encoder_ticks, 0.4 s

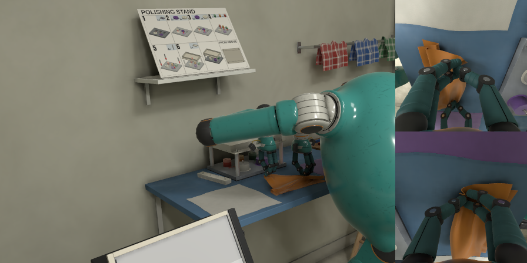R joints 98 46 -86 117 80 -77 -94, 382 -56 17, -1 0 -100, -99 -12 1, 0, tips 0 1 143, 12 18 146, -12 11 146. L joints 82 57 -61 124 -100 94 83, 386 129 62, -1 0 -100, 100 -1 -1, 0, tips 0 -7 141, 12 -7 144, -12 -4 143. Torso joints 426. Base. Camera -725 1092 558, 84 -50 -21, -52 -85 -7
3162,2571,1074,3377,2957,1168,984,0,0,1,143,12,18,146,-12,11,146,2979,2694,1349,3464,907,3113,2993,0,0,-7,141,12,-7,144,-12,-4,143,426,0,0,2048

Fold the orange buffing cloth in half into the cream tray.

3170,2584,1086,3392,2967,1161,1001,0,0,7,141,12,12,144,-12,5,144,2980,2697,1351,3468,910,3114,2994,0,0,-24,129,12,8,137,-12,9,137,426,0,0,2048
